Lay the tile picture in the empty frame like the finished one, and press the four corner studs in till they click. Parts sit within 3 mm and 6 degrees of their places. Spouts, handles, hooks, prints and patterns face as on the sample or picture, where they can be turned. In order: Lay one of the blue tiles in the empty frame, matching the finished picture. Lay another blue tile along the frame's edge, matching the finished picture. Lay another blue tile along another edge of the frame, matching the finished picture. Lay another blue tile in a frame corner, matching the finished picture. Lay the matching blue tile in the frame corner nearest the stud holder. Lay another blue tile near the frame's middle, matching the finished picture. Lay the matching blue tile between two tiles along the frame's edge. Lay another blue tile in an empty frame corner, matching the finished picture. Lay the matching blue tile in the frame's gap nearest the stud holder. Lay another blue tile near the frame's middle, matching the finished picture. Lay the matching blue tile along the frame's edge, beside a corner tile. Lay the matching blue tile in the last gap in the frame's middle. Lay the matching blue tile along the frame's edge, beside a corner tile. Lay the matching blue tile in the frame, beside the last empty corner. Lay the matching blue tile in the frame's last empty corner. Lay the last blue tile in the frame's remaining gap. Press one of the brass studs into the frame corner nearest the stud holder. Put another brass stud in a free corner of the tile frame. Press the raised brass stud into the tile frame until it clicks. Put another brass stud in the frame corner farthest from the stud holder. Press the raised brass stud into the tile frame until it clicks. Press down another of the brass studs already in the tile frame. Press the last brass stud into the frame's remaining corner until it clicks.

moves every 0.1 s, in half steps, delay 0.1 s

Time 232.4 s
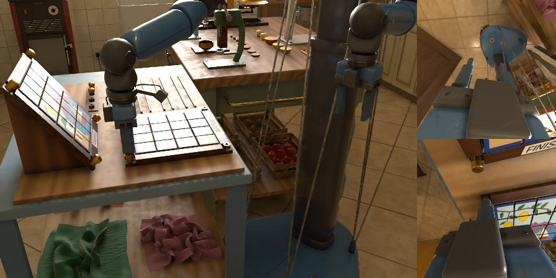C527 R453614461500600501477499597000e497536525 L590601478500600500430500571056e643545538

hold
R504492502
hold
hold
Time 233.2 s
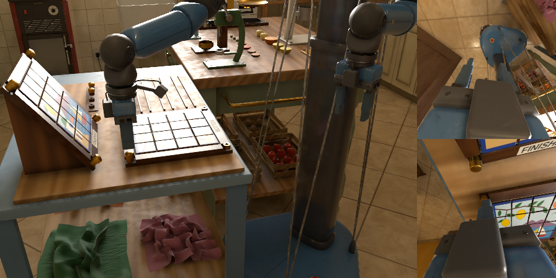C527 R452612464500600501477499597001e499540529 L590601478501600500430500571056e643545538

R476494595
R470496611
R465498618500500500500
R462500617500498500500
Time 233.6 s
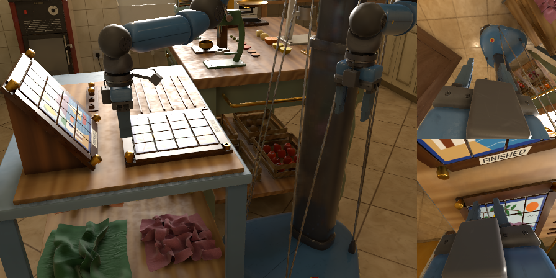C527 R446611486500600500477500597032e502550545 L590600478500600500430500571056e643545538

R461502616501492502500
R458502615500484503500
R454500613499472506500
R452500613499462508500
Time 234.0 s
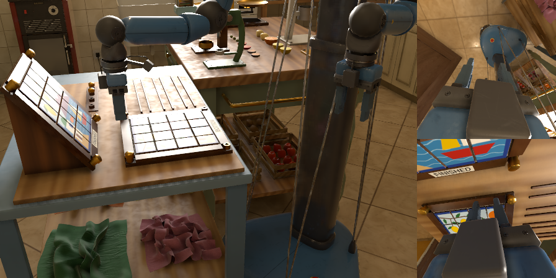C527 R439611508499600499471501596032e504554555 L590601478500600500430500571056e643545538

R450500611498458507500
R448500611498458507500
R444500609496458508500
R441500606496458508500
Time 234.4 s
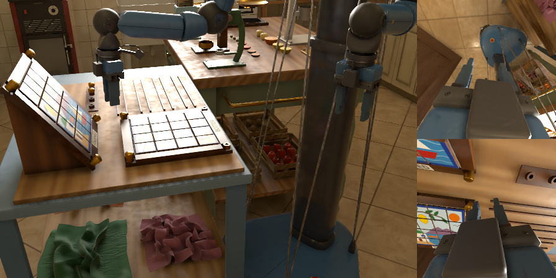C527 R428611533494600495444501583032e505556565 L590601478500600500430500571056e643545538

R440500604496456508500
R440500604495456506500
R439502602494458505500
R438504598494458505500
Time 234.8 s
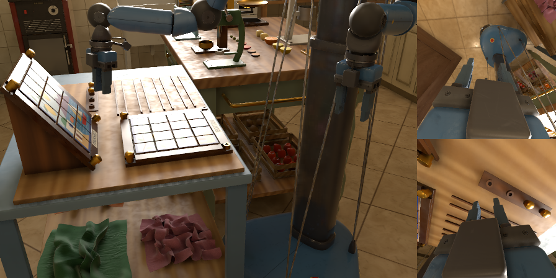C527 R413611559492599487418501557032e495553574 L590601478500600500430500571056e643545538

R446506585495460504500
R457506566495466504500
R471504541498476504500
R487502520500486503500
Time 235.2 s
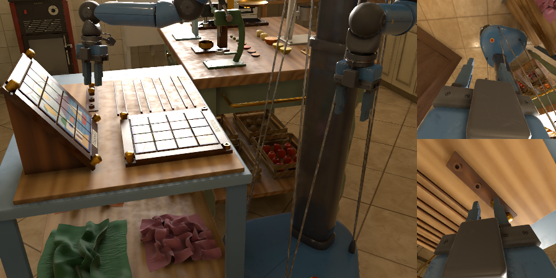C527 R402612576494598480405501532032e484546581 L590600478501600500430500571056e643545538

R495502506
R500500500
hold
hold
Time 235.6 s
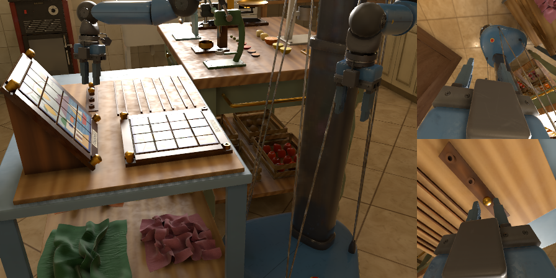C527 R401613578494598480404500528032e483546581 L590601478500600500430500571056e643545538

R499510498
R496518498
R496520498
R499520498
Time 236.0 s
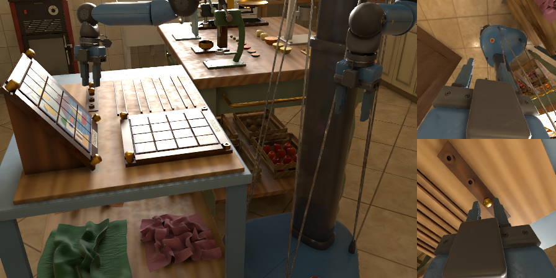C527 R400615577494598480404500528032e482545581 L590601478501600500430500571056e643545538

R502516499
R501510502
hold
R500500500
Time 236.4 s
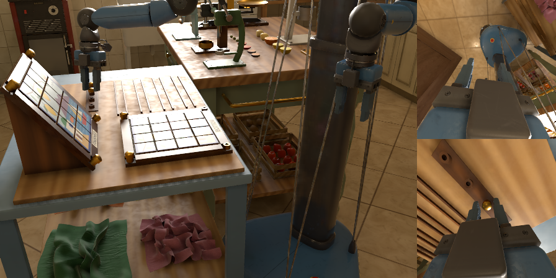C527 R400619577494598480404500528032e482545581 L590601478501600500430500571056e643545538

hold
hold
R500500500500500500468
hold
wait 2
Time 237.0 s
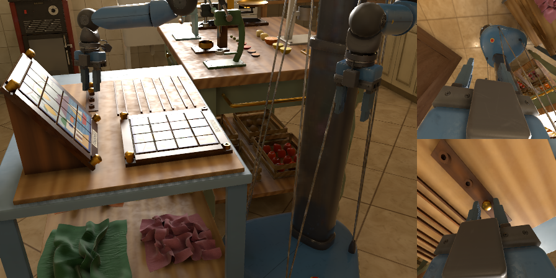C527 R400619577494598480404500528021e482545581 L590601478501600500430500571056e643545538

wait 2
R500498500
R500488500
R500476500
R503464500
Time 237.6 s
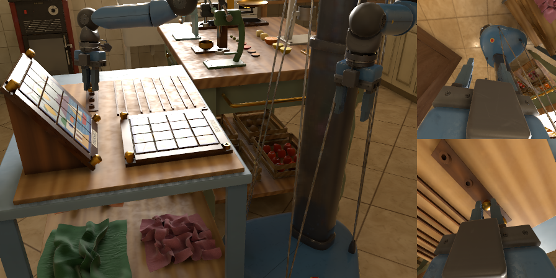C527 R400618577494598480404500528020e482545581 L590601478501600500430500571056e643545538

R502458499
R505462496
R513470488
R531484472
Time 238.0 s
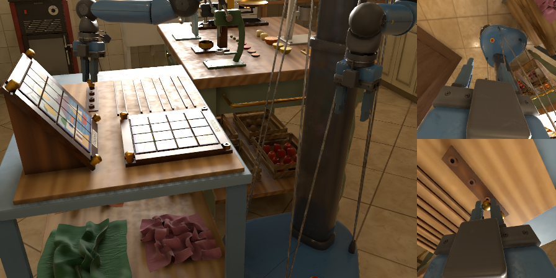C527 R401609577494598480404500529020e485547580 L590601478501600500430500571056e643545538

R551496455
R570500436
R581500425
R589500422
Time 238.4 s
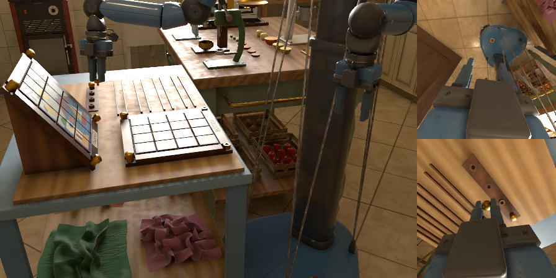C527 R413608565494598481404499529020e499554575 L590601478501600500430500571056e643545538

R589500422
R588500420
R588500420
R588500420
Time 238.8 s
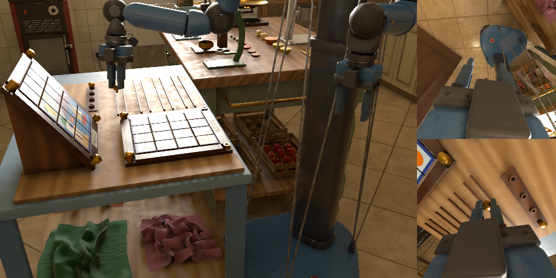C527 R431607550494598481404499529020e513559573 L590601478501600500430500571056e643545538

R588500420
R585500420
R587500419
R589500419
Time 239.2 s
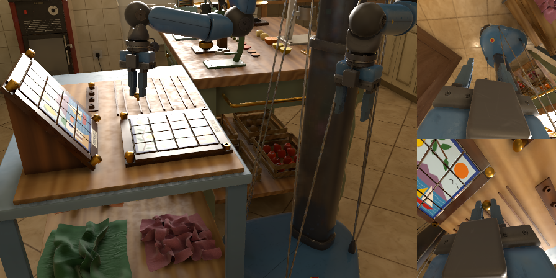C527 R450607533494598481404499529020e527561573 L590601478501600500430500571056e643545538

R588500420
R585502420
R587502419
R588500417
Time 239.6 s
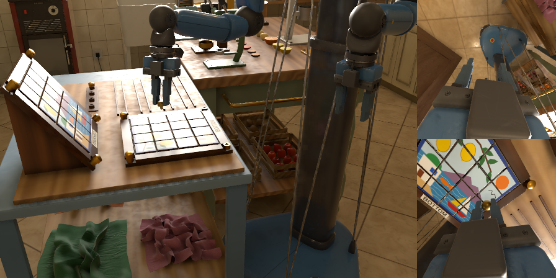C527 R472608513494598481404499529020e535561577 L590601478501600500430500571056e643545538

R588500417
R587500419
R588500417
R587504419
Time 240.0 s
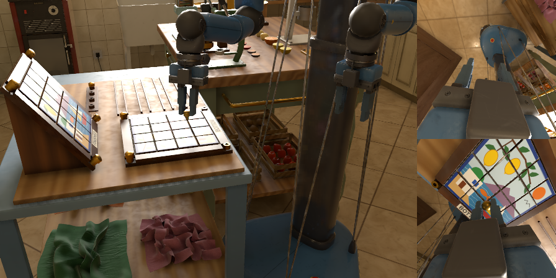C527 R489607498493598481404499529020e534561577 L590601478501600500430500571056e643545538

R585510420
R575514430
R558518444
R537516463
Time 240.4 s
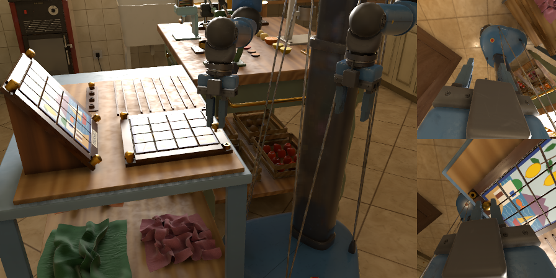C527 R509610480494598481404499529020e531561568 L590601478501600500430500571056e643545538

R517510480
R507506492
hold
hold
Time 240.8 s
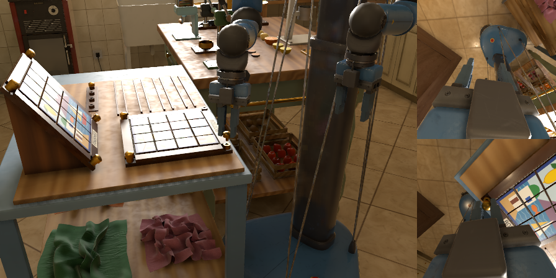C527 R513612476494598481404500528020e531560566 L590601478501600500430500571056e643545538

hold
R499502498
R498506497
R498510497
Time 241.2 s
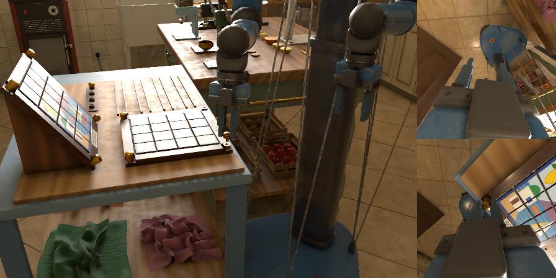C527 R513613476494598481404500528020e531560565 L590601478500600500430500571056e643545538

R499510498
R498512501
R500514503
R500516500
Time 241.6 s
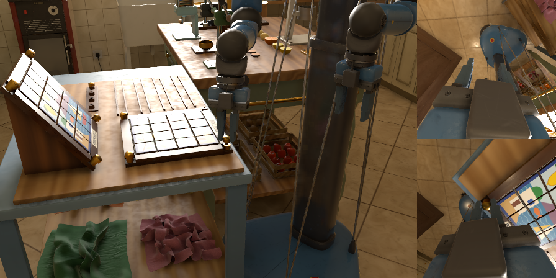C527 R512615475494598480404500528020e531560565 L590601478501600500430500571056e643545538

R500516500
R500512500
hold
R501510502500500500500
